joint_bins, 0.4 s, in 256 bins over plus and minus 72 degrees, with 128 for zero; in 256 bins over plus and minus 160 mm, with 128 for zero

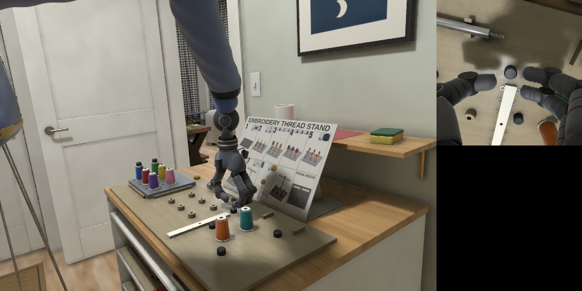R joints 94 41 -126 99 -57 -2 -140, 733 -301 42, -1 0 -100, 29 -96 0, 34, tips 0 -29 158, 15 28 160, -15 27 160. Torso joints 824. Camera 344 -1099 422, 40 89 -21, 90 -42 -8

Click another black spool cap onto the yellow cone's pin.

126 127 128 126 129 128 127 57 128 128 128 128 128 128 128 128 128 128
